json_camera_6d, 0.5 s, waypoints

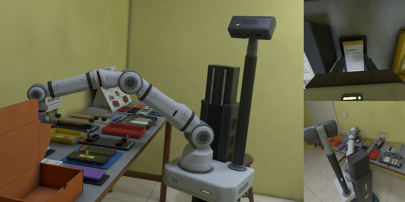R -476 187 1353, -8 98 19, 24 -17 96, 58. Base. Camera 502, 7 -98 -19
{"arm": {"position": [-0.476, 0.187, 1.353], "rotation": [-0.968, -0.125, 0.216, 0.236, -0.169, 0.957], "gripper": 0.058}, "base": [0.000, 0.000, 0.000]}

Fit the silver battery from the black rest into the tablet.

{"arm": {"position": [-0.464, 0.130, 1.353], "rotation": [-0.968, -0.126, 0.216, 0.235, -0.168, 0.957], "gripper": 0.055}, "base": [0.000, 0.000, 0.001]}
